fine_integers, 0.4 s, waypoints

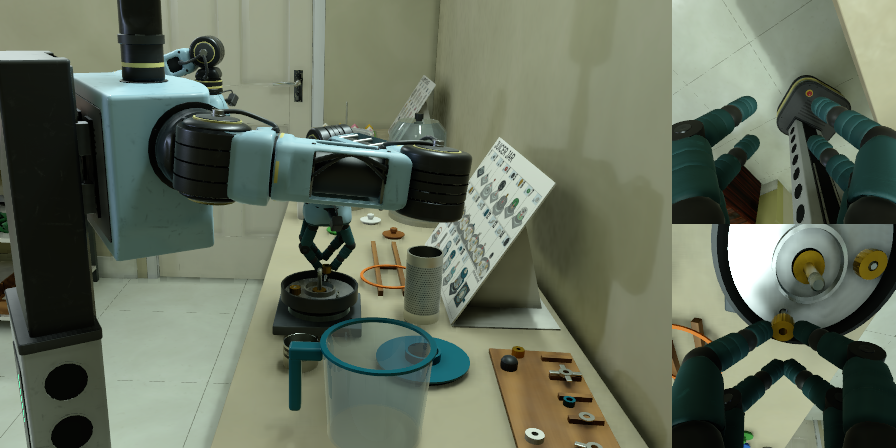R 356 -10 91, 5 15 -99, -95 30 0, 13, tips 19 -15 130, 19 14 130, -19 5 130, -19 -6 130. L 289 392 215, 0 0 -100, 47 -88 0, 42, tips 18 29 131, 19 -29 131, -19 -29 131, -19 29 131. Base. Camera -199 -992 521, 48 82 -31, 87 -50 2
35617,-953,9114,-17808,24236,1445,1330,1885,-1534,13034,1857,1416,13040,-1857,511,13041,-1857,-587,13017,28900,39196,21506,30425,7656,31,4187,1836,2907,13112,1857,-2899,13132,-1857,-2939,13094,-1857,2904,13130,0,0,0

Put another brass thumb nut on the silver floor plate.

35617,-953,8114,-17827,24199,1480,0,1886,-630,12702,1857,-125,12374,-1857,-919,12290,-1857,754,12313,28836,39160,21461,30332,7635,-126,4255,1842,2908,13124,1857,-2916,13149,-1857,-3003,13129,-1857,2900,13134,14,-9,1
